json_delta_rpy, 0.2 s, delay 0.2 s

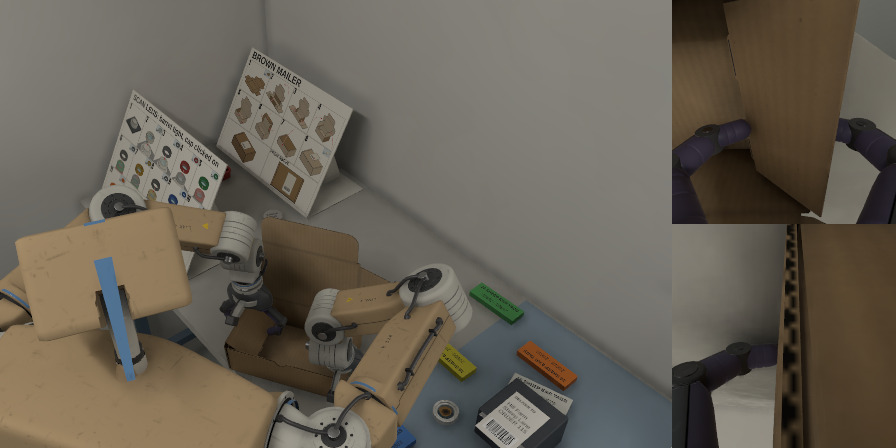R 438 -180 804, 55 0 -84, -1 100 0, 4, tips 0 -11 129, 0 10 130. L 439 27 838, 10 0 -99, 2 100 0, 51, tips 0 34 133, 0 -33 134. Base. Camera -470 -447 1983, 72 24 -65, 31 -95 0

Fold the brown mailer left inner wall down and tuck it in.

{"right": {"grip": 0.00}, "left": {"position": {"x": -0.6, "y": 2.6, "z": -5.7}, "rotation": {"roll": 0.2, "pitch": -2.2, "yaw": 0.0}, "grip": 0.33}}
